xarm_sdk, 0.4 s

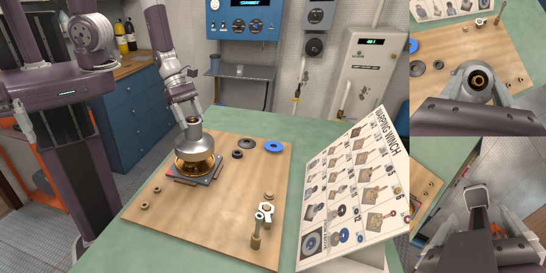R 344 -67 292, 0 0 -100, 0 -100 0, 94. L 326 391 198, 57 9 -82, 16 -99 0, 59. Base. Camera 910 112 548, -74 41 -53, 50 87 -3
right.set_servo_cartesian([344.0, -66.8, 292.0, 179.9, 0.1, 0.0])
right.set_gripper_position(850)
left.set_servo_cartesian([326.1, 391.0, 198.0, 179.7, -35.3, 9.3])
left.set_gripper_position(530)
base.move(0.0, 0.0, 0.0)

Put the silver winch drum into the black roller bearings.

right.set_servo_cartesian([343.8, -67.2, 292.0, 180.0, 0.1, 0.0])
left.set_servo_cartesian([325.3, 390.6, 189.2, 179.7, -35.3, 9.3])
left.set_gripper_position(439)
